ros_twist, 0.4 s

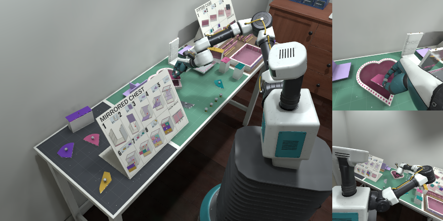R 541 -416 70, 48 26 -84, 47 -88 0, 2, tips 15 35 124, 16 57 125, 7 45 62, -10 43 56, -22 42 51. Base. Camera 400 810 997, 10 -71 -70, -98 -17 3

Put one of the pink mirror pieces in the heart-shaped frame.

twist: {linear: {x: -0.001, y: 0.004, z: 0.002}, angular: {x: 0.00, y: 0.00, z: 0.00}}
gripper: {position: 0.000}
thumb: {thumb_x: 0.000, thumb_y: 0.000, thumb_z: 0.000}
index: {index_x: 0.000, index_y: 0.000, index_z: 0.000}
middle: {middle_x: 0.000, middle_y: 0.000, middle_z: 0.000}
ring: {ring_x: 0.000, ring_y: 0.000, ring_z: 0.000}
little: {little_x: 0.000, little_y: 0.000, little_z: 0.000}
cmd_vel: {linear: {x: -0.002, y: -0.004}, angular: {z: 0.007}}
